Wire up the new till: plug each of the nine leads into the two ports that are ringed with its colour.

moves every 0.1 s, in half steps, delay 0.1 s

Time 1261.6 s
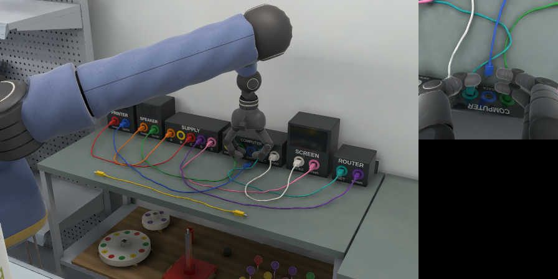C525 R527698632500600500407500536027t500474658i515524660m485524660e526569531

hold
R494512491500502500500
R490524483500504500500
R488532482t500498502
R492536487499502502500t500498502
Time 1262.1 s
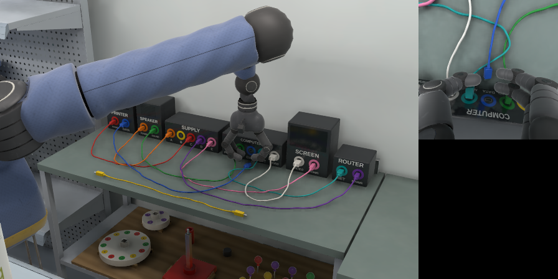C525 R526700630501600500407500538026t500474658i515524660m485523659e527570530

R496536492
R496534495
R496532495
R496528495496500499500m500501502
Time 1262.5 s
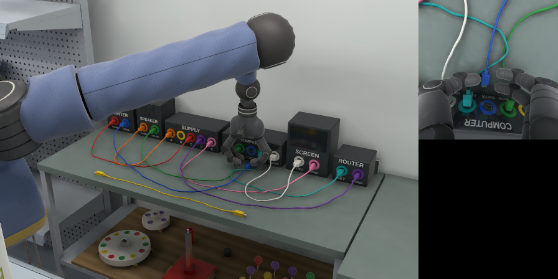C525 R525704629499600502408499539027t500474658i515524660m485523659e528573528

Rm500501503
R499524494t500499502
hold
Rm500500503
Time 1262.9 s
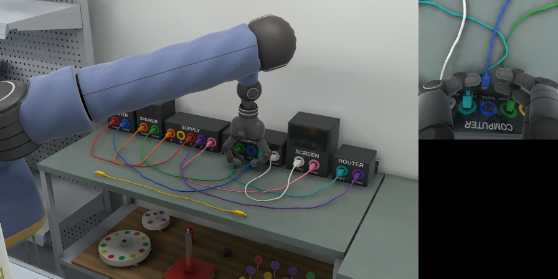C525 R525704629498600503408497539027t500474659i515524660m485524659e529574527

Rt500504500i500496500m500498502
Rt500505500i500495500m500497501
Ri500495500
Rt500503500i500495500m500496501
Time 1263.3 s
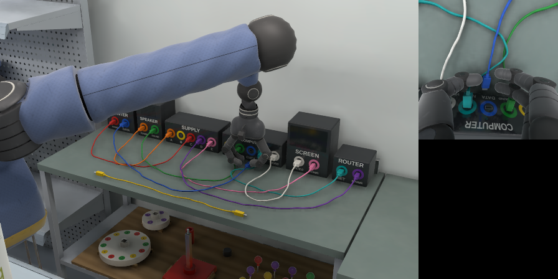C525 R525704629498600503408496539022t500478659i515520660m485524659e529574527

Rt500503500i500495500
Rt500503500i500495500
Rt500503500i500495500m500501501
Rt500504500i500495500
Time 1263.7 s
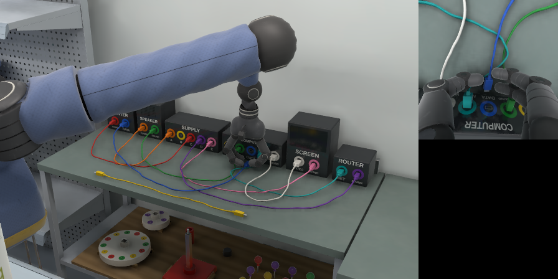C525 R525704629497600504408496539016t500480659i515515660m485524659e529574527

Ri500495500
Rt500504500i500495500m500502501
Rt500504500i500495500
Ri500495500m500502502
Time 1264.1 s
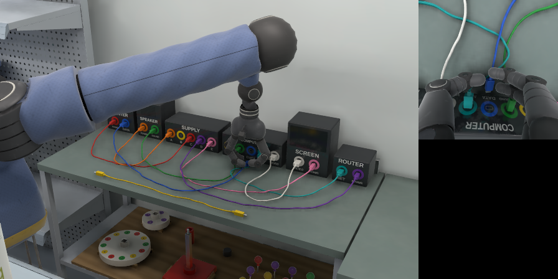C525 R526704629497600504408496539011t500484659i515509660m485526658e529574527

Rt500504500i500495500m500503502
Rt500504500
Rt500504500
Rt500504500m500503502
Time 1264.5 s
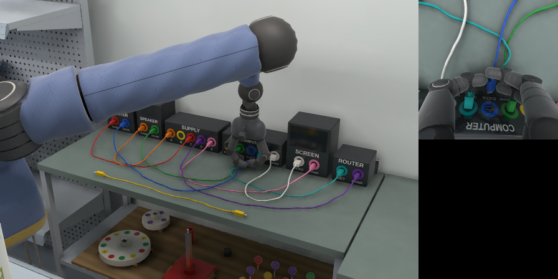C525 R526705629497600503408496539005t500487659i515503660m485527658e529574526

Rt500504499
Rt500501499m500503502
Rt500505496i500495497m500498501
Rt500512491i500489493m500491498
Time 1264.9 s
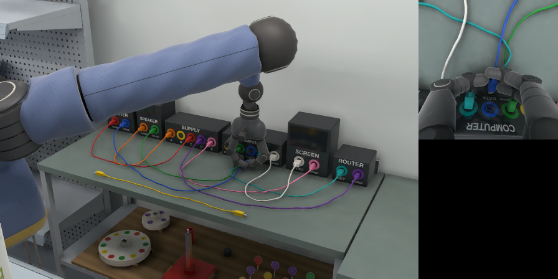C525 R526705629497600503408496539004t500489659i515503660m485527658e529574526

Rt500519486i500483489m500485495
Rt500519486i500483489m500485495
Ri500484489
Rt500517488m500489498
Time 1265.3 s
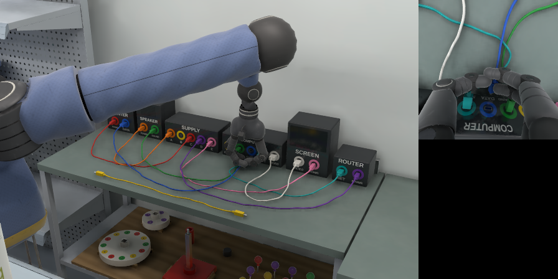C525 R525705630497600503408496539000t500495655i515501658m485520654e529574527

hold
Rt500517488m500494500
hold
Rt500516488m500496500
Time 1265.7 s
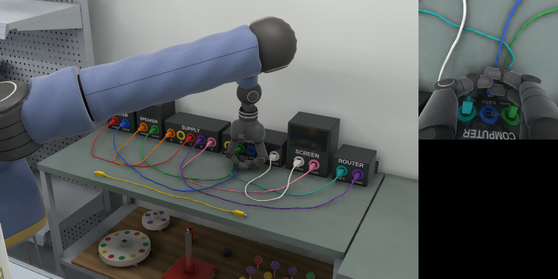C525 R525707629498600502408498538000t500498655i515502659m485511653e529575528

Rt500516488
Rt500517488m500496499
hold
R497502500
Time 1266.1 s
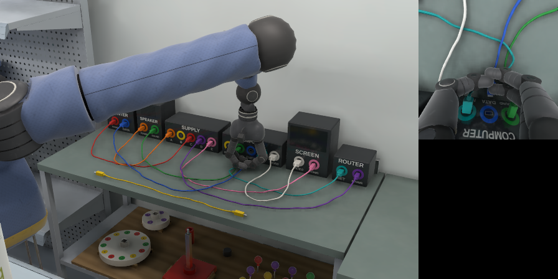C525 R525707629499600501408498539000t500499655i515503659m485511653e528575528

R497500500i500481488m500495498
R497492500
R497482500
R497474500m500495498
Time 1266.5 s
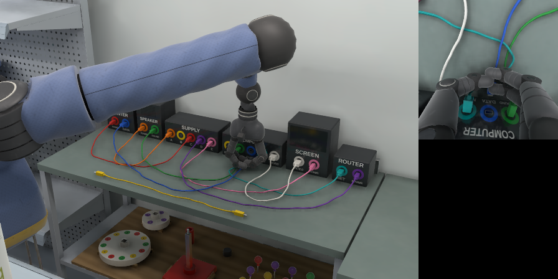C525 R525706628499600501408499538000t500499656i515503659m485511654e528574528

R497466500t500517487m500495498e494480505
R497462500
R497462500
R497476500t500517486m500494497
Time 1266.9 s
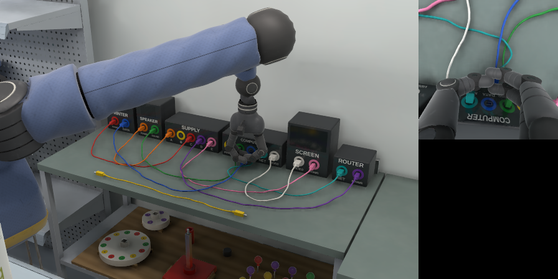C525 R525700629499600500408499539000t500499656i515503660m485511654e528570528

hold
R497498500
Rt500503496i500494495m500504502
Rt500501497i500496496m500505503
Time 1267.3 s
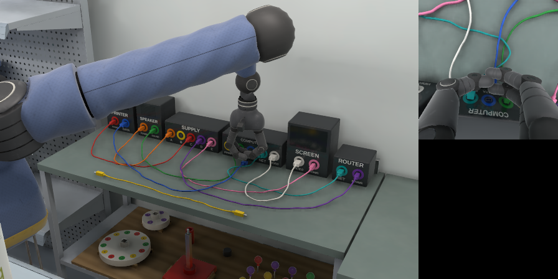C525 R525698629500600500408500539000t500499656i515504660m485510654e527569528

Rt500502496m500504502
R497496498t500504495i500495495m500501500
R497496498t500500498i500498498m500502501
Rt500496501i500501500m500505502
